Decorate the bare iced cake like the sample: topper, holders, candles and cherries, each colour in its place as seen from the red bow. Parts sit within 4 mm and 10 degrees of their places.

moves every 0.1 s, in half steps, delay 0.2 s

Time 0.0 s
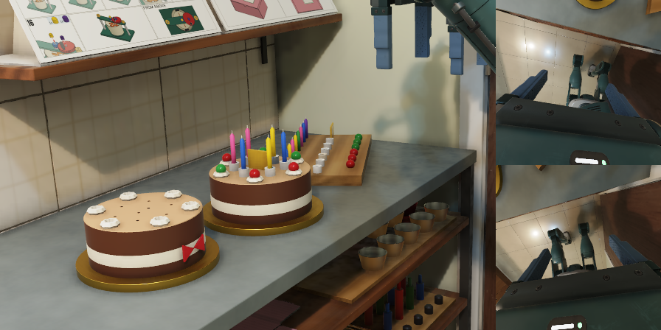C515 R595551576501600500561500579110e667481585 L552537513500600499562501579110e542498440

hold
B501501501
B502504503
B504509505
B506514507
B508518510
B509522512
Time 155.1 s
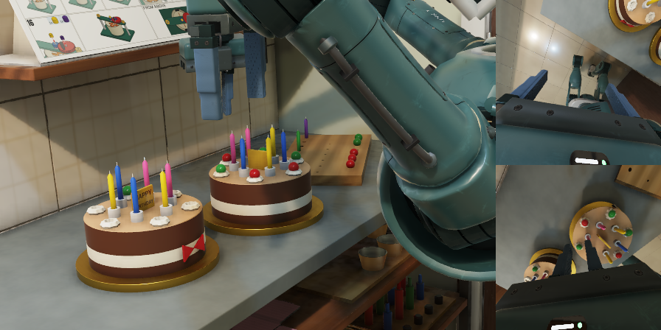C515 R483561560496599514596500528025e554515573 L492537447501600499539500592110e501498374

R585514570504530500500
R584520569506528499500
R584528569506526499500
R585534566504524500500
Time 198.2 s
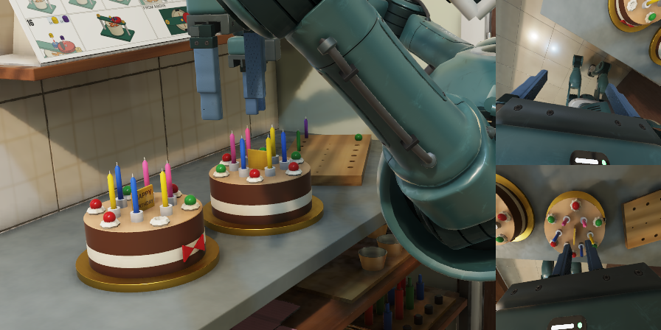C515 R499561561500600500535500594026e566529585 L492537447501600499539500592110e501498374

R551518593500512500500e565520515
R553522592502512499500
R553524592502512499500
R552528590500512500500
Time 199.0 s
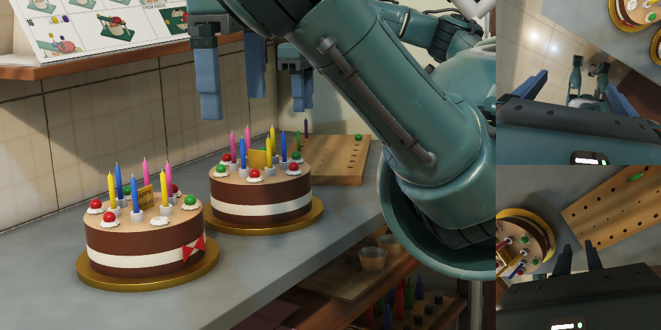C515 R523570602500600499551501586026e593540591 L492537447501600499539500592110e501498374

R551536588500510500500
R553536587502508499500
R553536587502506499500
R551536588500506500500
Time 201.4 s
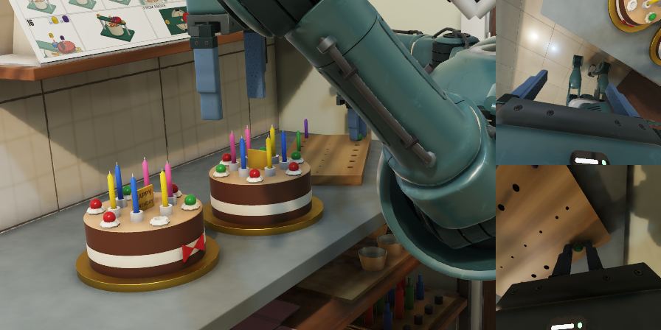C515 R556599658500600500560500580026e592547592 L492537447500600499539501592110e501498374

R500502500500500500497
R500500500
R500500500502500499497
hold
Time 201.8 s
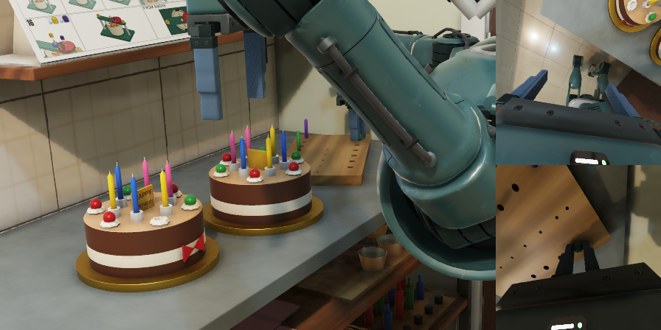C515 R556600658500600500560500580019e592547592 L492537447500600499539501592110e501498374

R500500500500500500500
R500500500500500500497
hold
hold
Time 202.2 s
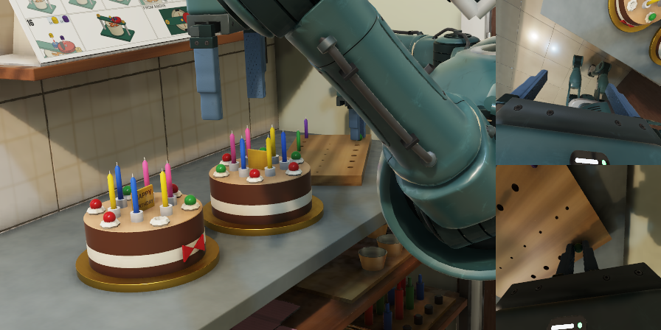C515 R556600658500600500560500580016e593547592 L492537447500600499539501592110e501498374

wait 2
R500488500
R500478496
R496474475
R490474451
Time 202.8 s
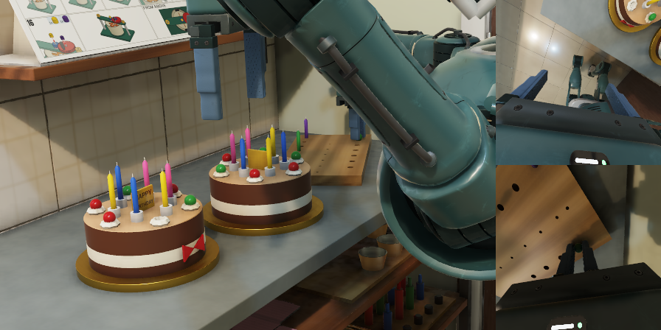C515 R556599658500600501560499580016e593547592 L492537447500600499539501592110e501498374

R486472426
R481468408
R479466400
R475468398497502499500
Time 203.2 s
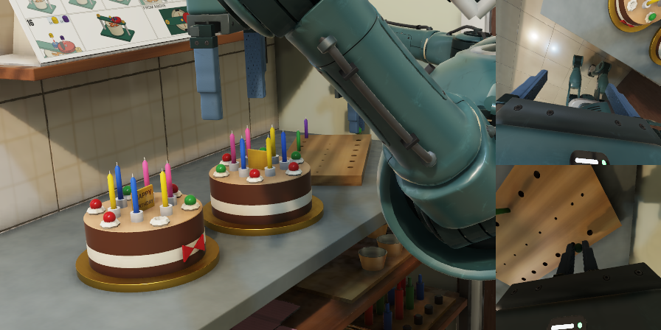C515 R554594650500600501560499580016e603547591 L492537447501600499539501592110e501498374

R474470396
R474472396498502501500
R473472397498504501500
R471474398
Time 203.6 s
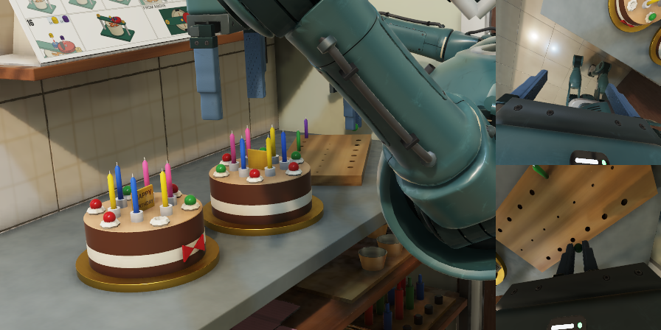C515 R549586626500600501561499579016e612549589 L492537447501600499539501592110e501498374

R468476397497504499500
R467478395497506499500
R465480396e475484504
R464480397498504501500e467480506
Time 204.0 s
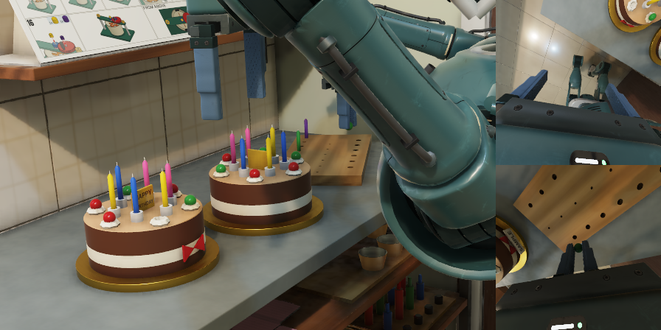C515 R543580604500600501563499578016e612548589 L492537447501600499539501592110e501498374

R461482396498506501500e461476507
R461484396497506499500
R459484397497504499500
R457486398498504501500
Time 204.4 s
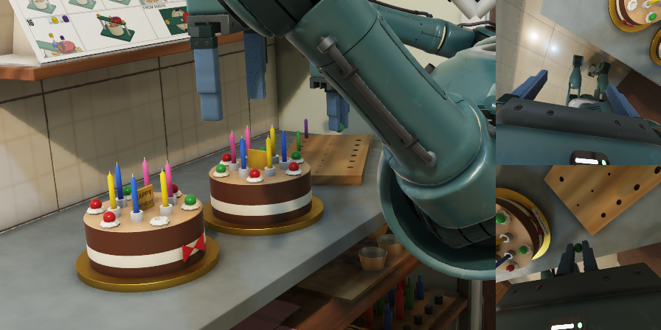C515 R535576582500600501566499575016e606545590 L492538447501600499539501592110e501498374

R454488400498504501500
R452490401498506501500e417462492
R450492402497506499500e413458485
R448494403e406460477
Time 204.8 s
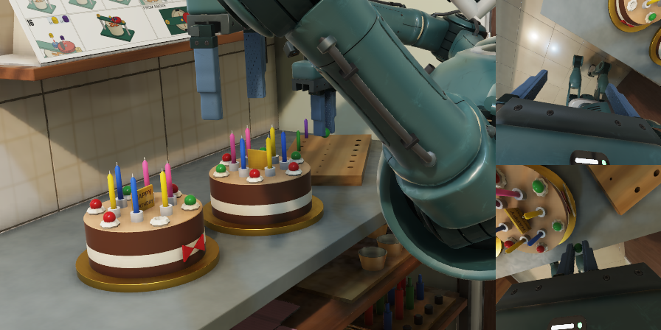C515 R526573560500600501569499573016e591538591 L492537447500600499539501592110e501498374

R445496405500504500500e405464471
R441498407498506501500
R437500411498506501500
R436502414
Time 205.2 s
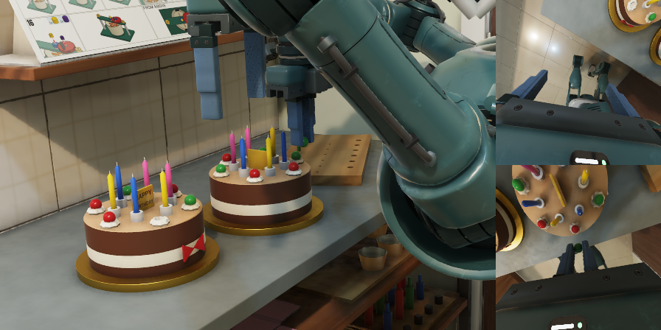C515 R515572539501600501571499570016e570529586 L492537447500600499539501592110e501498374

R430504415499504503500
R427506419e416484436
R424510425500504500500e422488430
R420512429e425498427
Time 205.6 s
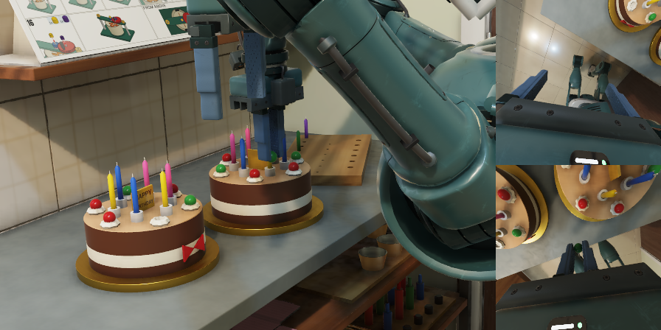C515 R500572519500600500574500567016e549525575 L492537447500600499539501592110e501498375

R413514435e430504424
R410514441
R408516449
R410518457
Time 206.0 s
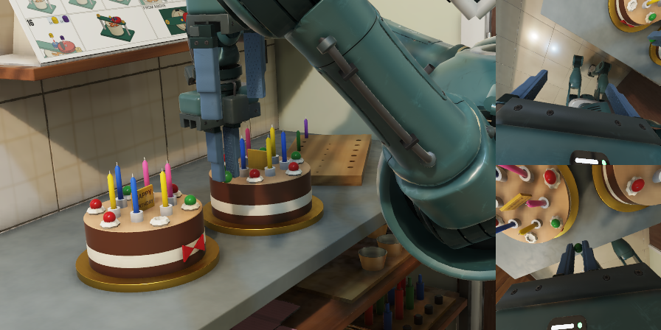C515 R483574504501600500575499566016e533524559 L492537447500600499539501592110e501498374

R430516471
R454510486
R475504495
R488502499
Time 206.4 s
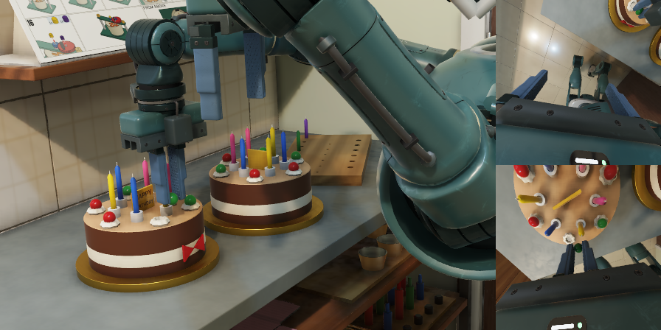C515 R465578494501600500575499566016e521528542 L492537447500600499539501592110e501498374

hold
hold
hold
hold
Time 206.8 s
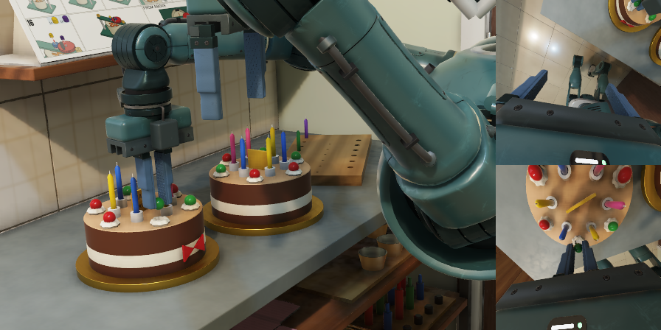C515 R461579493500600500575499566016e520529539 L492537447500600499539501592110e501498374

R498508501498502501500
R498518501
R498522501
R498518501
R500510500
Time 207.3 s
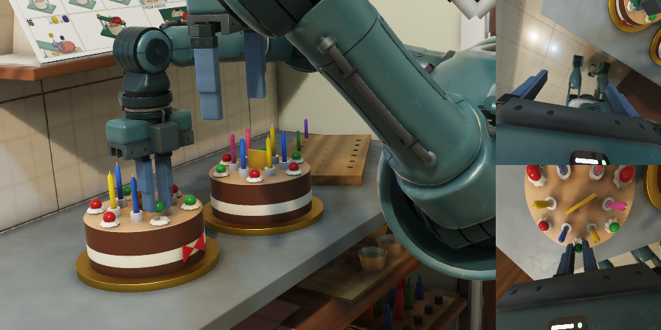C515 R461580493500600500576500565016e520530540 L492537447500600499539501592110e501498374

hold
hold
R500500500500500500510
hold
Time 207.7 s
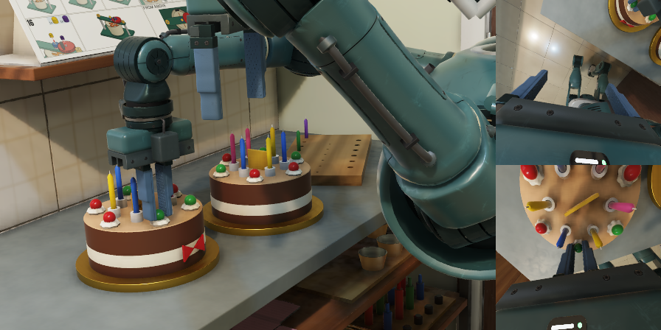C515 R461583493500600500576500565016e520531540 L492537447500600499539501592110e501498374

hold
hold
R500496500
R503480501
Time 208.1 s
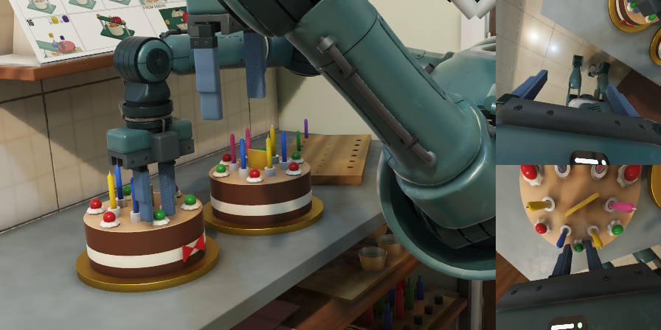C515 R461583493500600500576500565026e520531540 L492537447500600499539501592110e501498374

R507456501e507472496
R525430505e517456507
R545412508
R560408511
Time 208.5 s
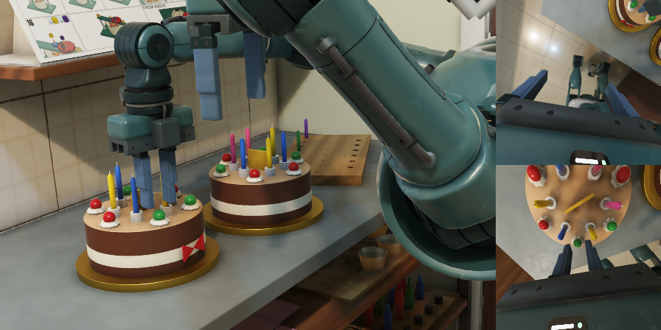C515 R462576493500600500576500565026e520528540 L492537447501600499539501592110e501498374

R565414511
R552434509
R537454505
R520478503
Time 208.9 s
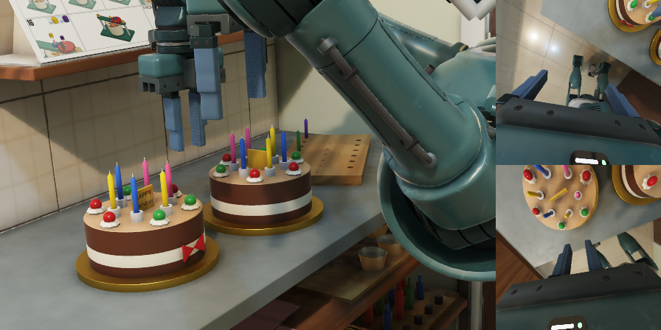C515 R475557496499600500576501565026e527518546 L492537447501600499539501592110e501498375

hold
R500500500
hold
hold
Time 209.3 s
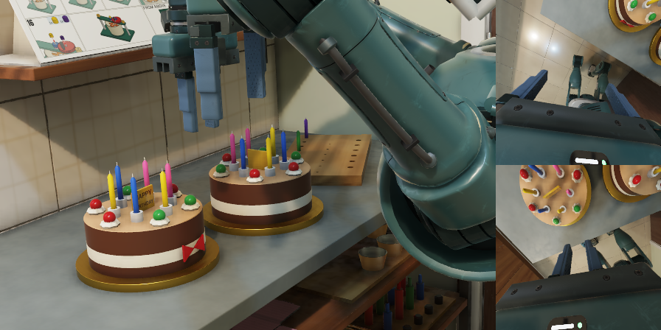C515 R478553496500600500576500565026e530515548 L492537447501600499539501592110e501498374

hold
hold
hold
hold
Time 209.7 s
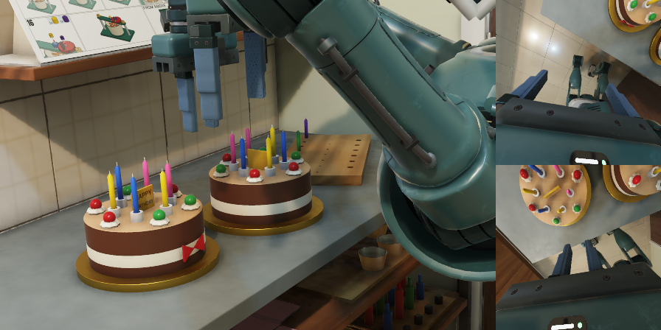C515 R478553496500600500576500565026e530515548 L492537447500600499539501592110e501498375

hold
hold
hold
hold
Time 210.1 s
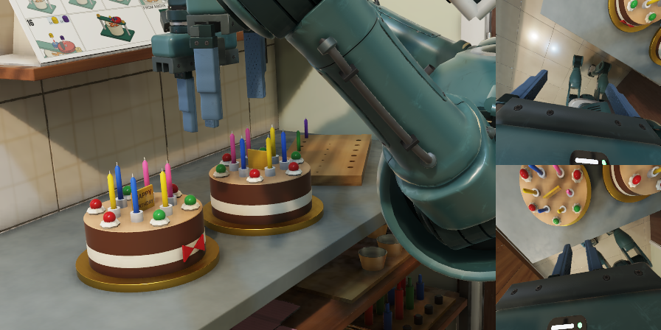C515 R478553496500600500576500565026e530515548 L492537447500600499539501592110e501498375

done
